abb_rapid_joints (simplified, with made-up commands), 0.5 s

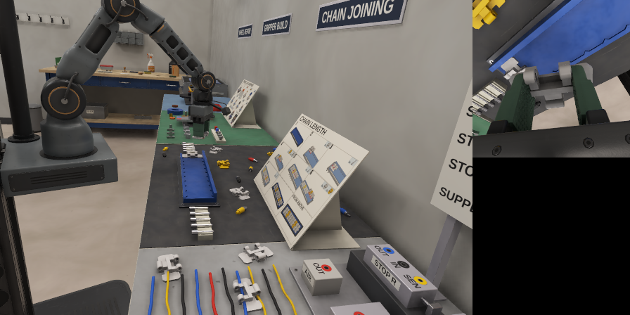R joints 3 25 108 0 46 45, 497 -24 159, 0 0 -100, -74 -67 0, 42. Torso joints 581. Base. Camera 7 -1018 456, 52 79 -33, 85 -52 8
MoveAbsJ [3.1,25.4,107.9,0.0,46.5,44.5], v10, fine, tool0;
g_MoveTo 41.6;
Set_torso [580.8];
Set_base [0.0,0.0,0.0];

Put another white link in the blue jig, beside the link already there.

MoveAbsJ [0.6,27.6,109.3,0.1,42.9,7.5], v80, fine, tool0;
g_MoveTo 31.6;
Set_base [-0.2,0.0,0.0];
